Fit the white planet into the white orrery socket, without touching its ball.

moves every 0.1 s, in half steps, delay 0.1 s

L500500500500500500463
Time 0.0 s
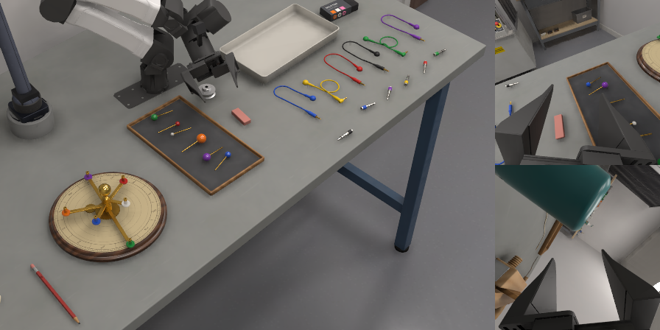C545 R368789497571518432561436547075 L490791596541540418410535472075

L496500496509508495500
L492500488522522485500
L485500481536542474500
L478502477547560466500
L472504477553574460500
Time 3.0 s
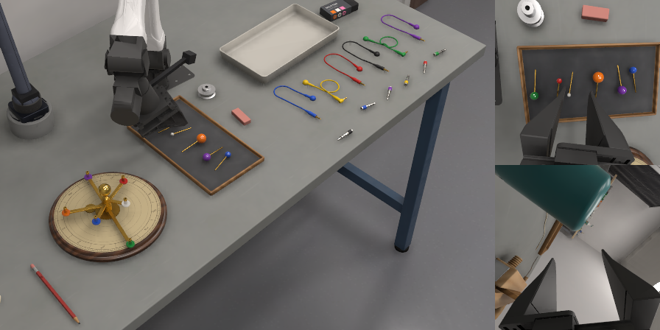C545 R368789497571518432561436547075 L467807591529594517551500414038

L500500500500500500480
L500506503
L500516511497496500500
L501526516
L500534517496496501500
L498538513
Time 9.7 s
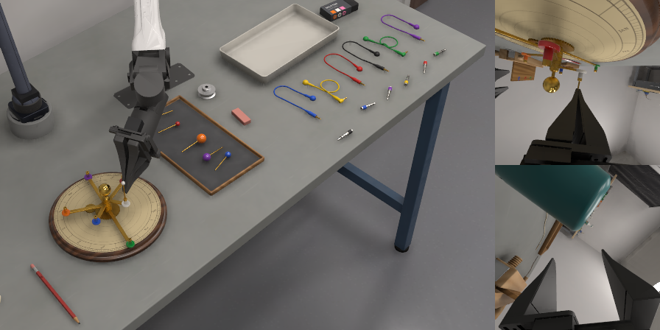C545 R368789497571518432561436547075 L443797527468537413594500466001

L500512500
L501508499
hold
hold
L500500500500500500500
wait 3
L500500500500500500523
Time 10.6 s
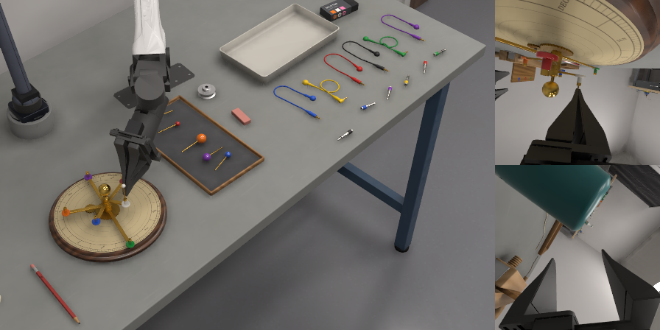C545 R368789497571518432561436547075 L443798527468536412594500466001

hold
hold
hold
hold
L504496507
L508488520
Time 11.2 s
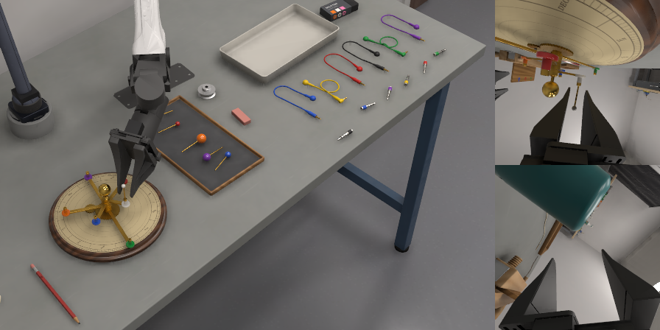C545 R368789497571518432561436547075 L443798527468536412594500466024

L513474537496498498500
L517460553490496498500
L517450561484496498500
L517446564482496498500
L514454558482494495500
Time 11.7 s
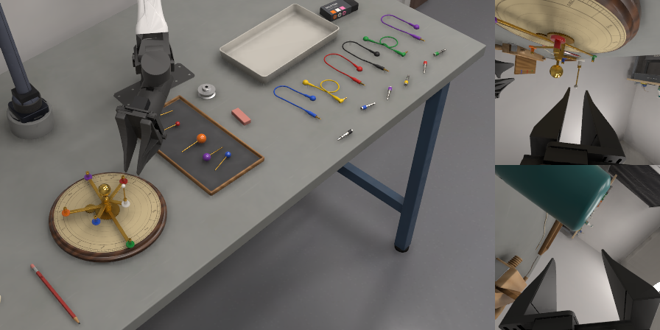C545 R368789497571518432561436547075 L447790537471530409595497468024

L512462550483494497500
L506476536489496497500
hold
hold
hold
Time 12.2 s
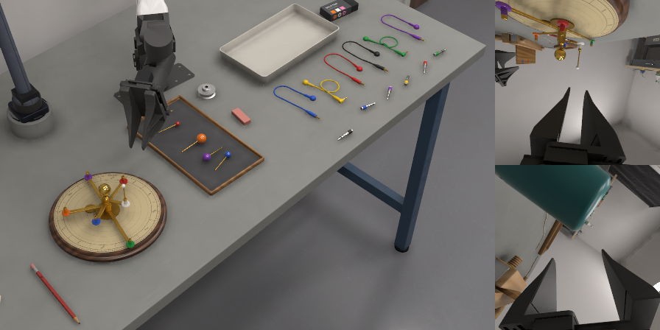C545 R368789497571518432561436547075 L449783546474522406596492472024

hold
hold
hold
hold
hold
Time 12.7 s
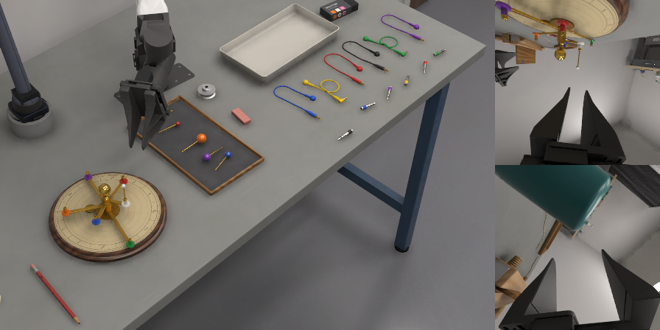C545 R368789497571518432561436547075 L449783546474522406596492472024

hold
hold
hold
hold
hold
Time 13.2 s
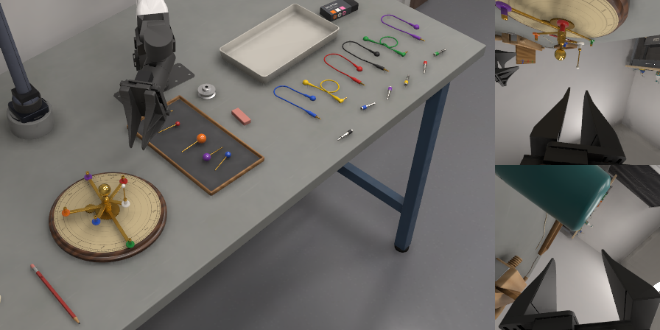C545 R368789497571518432561436547075 L449783546474522406596492472024

done
